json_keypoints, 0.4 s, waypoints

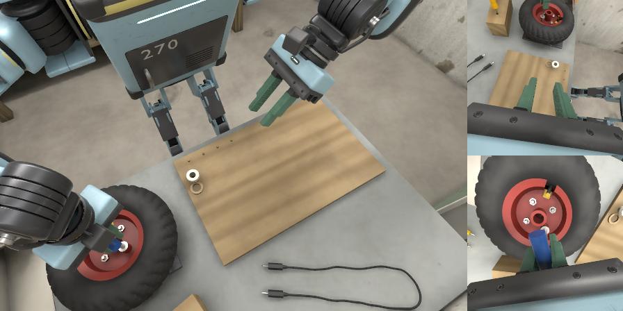R 473 -303 138, 0 1 -100, -53 85 0, 17. L 426 38 234, 0 -67 -74, -100 0 0, 30. Base. Camera 675 -144 620, -44 21 -87, 48 87 -3
{"right": {"points": [472.8, -303.6, 258.1, 483.0, -318.7, 138.1, 463.3, -287.1, 138.2]}, "left": {"points": [425.9, 119.0, 322.3, 401.3, 38.0, 233.7, 451.1, 38.2, 233.7]}, "base": [0.0, 0.0, 0.000]}

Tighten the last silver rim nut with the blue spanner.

{"right": {"points": [472.6, -303.8, 258.0, 476.5, -312.5, 137.9, 469.6, -293.7, 138.0]}, "left": {"points": [425.8, 119.0, 322.5, 401.2, 38.0, 233.9, 451.1, 38.2, 233.9]}}
